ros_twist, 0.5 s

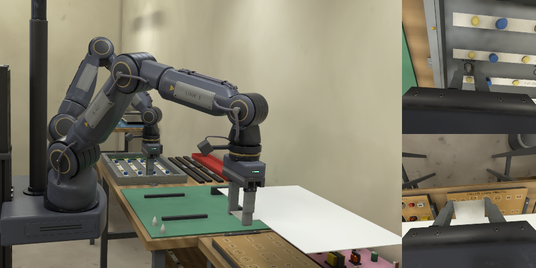R 357 -662 148, 0 0 -100, 0 100 0, 59. L 385 199 24, 0 0 -100, 2 100 0, 19. Base. Camera -70 -1522 465, 35 92 -15, 94 -35 6

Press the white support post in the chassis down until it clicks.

right_twist: {linear: {x: 0.000, y: 0.000, z: 0.000}, angular: {x: 0.00, y: 0.00, z: 0.00}}
right_gripper: {position: 0.050}
left_twist: {linear: {x: 0.000, y: 0.005, z: 0.033}, angular: {x: 0.00, y: 0.00, z: 0.00}}
left_gripper: {position: 0.000}
cmd_vel: {linear: {x: 0.000, y: 0.000}, angular: {z: 0.000}}
